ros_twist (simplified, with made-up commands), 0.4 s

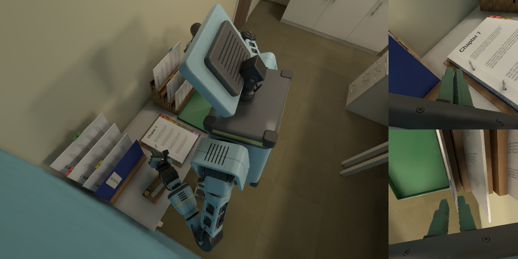R 387 -385 282, 3 -1 -100, 100 -9 3, 16. L 376 196 119, 74 -50 -44, -66 -49 -57, 4. Base. Camera 65 501 1126, 14 -46 -87, -92 -39 6

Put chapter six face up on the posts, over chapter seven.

right_twist: {linear: {x: 0.006, y: 0.050, z: -0.081}, angular: {x: 0.02, y: -0.01, z: 0.00}}
right_gripper: {position: 0.014}
left_twist: {linear: {x: 0.000, y: 0.000, z: 0.000}, angular: {x: 0.00, y: 0.00, z: 0.00}}
left_gripper: {position: 0.007}
cmd_vel: {linear: {x: 0.000, y: 0.000}, angular: {z: 0.000}}
